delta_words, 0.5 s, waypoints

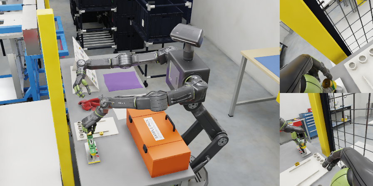R -309 1115 1654, 54 66 -52, -61 -12 -78, 40, tips 15 19 125, 24 74 125, 7 74 125, -10 40 66, -22 39 59. L -247 1162 1340, 0 100 1, 96 -1 29, 6, tips 11 -31 125, 23 -59 125, 6 -44 70, -10 -41 63, -22 -41 56. Base. Camera 1257, 2 55 83, 100 -3 0

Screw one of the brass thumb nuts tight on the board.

R near 1 tipaway 0 open 1t500500500m500500500r500500500l500500499 L down 1 near 2 tipaway 0 close 1t487500499i509500500m500500500r500500500l500500500 B500500500
